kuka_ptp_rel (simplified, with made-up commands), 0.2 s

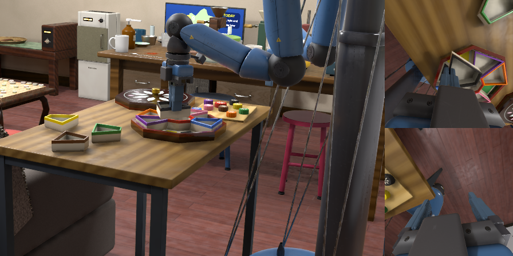R joints 34 -1 110 0 -109 -34, 366 -409 86, 0 0 -100, 0 -100 0, 94. L joints 12 -18 129 0 -110 58, 307 265 102, 0 1 -100, 94 -34 0, 3. Torso joints 681. Base. Camera -706 1531 480, 58 -77 -26, -79 -61 5

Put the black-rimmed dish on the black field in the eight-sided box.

R: PTP_REL {A1 -0.06, A2 0.06, A3 -0.10, A4 -0.02, A5 0.01, A6 0.05}
L: PTP_REL {A1 -6.66, A2 -4.90, A3 3.34, A4 0.15, A5 1.56, A6 1.60}
L: GRIP(0.6)
